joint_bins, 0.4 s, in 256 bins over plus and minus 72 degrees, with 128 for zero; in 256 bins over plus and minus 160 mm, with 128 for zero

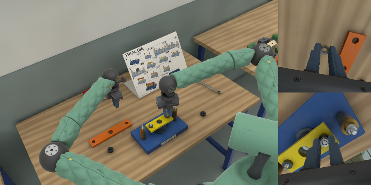R joints 108 30 -97 118 104 -84 -79, 615 12 117, 0 0 -100, -25 -97 0, 16. L joints 99 44 -94 96 -83 92 -28, 829 228 99, 0 0 -100, -98 -18 0, 16. Torso joints 498. Base. Camera -199 480 1147, 68 -27 -68, -42 -91 -7

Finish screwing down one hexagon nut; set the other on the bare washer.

134 127 121 128 131 134 211 0 128 128 128 128 128 128 128 0 128 128 128 128
